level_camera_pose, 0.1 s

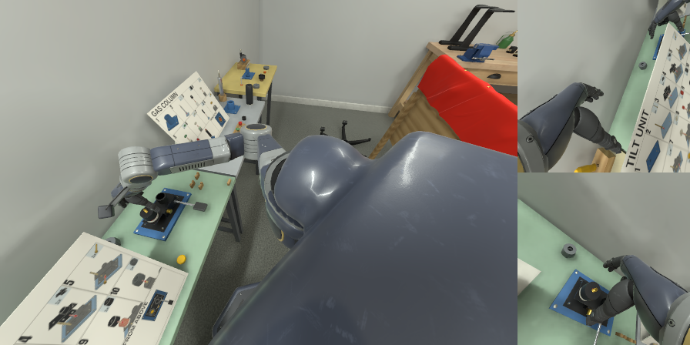R -376 494 271, 2 100 2, -98 1 22, 96, tips 15 -12 123, 24 106 124, 6 106 125, -10 40 66, -21 39 59. L -483 299 -177, 0 100 0, 61 0 -80, 96, tips 15 12 123, 21 -106 124, 4 -106 125, -13 -107 122, -28 -104 102. Base. Head -57 50. Camera 624, 0 77 64, 100 0 0
R406624318502600502402501522096t500500500i500500500m500500500r500500500l500500500 L379575206500600500561500420096t500500500i500500500m500500500r500500500l500500500 B500500500 E500500

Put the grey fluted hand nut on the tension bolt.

R405623318501600503402501519096t500502501i500499500m500499500
